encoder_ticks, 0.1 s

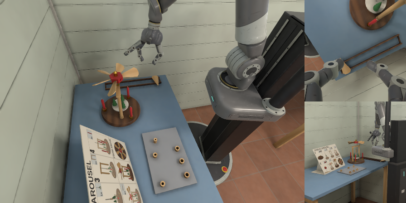R joints -7 19 -43 119 14 58 -55, 475 -194 253, 11 12 -99, 97 -25 8, 50, tips 0 -38 176, 30 125 156, 0 36 178, -30 125 157. Torso joints 775. Base. Camera 473 573 774, -4 -65 -76, -100 -1 6
1965,2261,1556,3401,2206,2711,1418,50,0,-38,176,30,125,156,0,36,178,-30,125,157,775,0,0,2048

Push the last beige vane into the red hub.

2105,2340,1619,3370,2256,2766,1198,50,0,-38,176,30,125,157,0,35,178,-30,124,157,775,0,0,2048
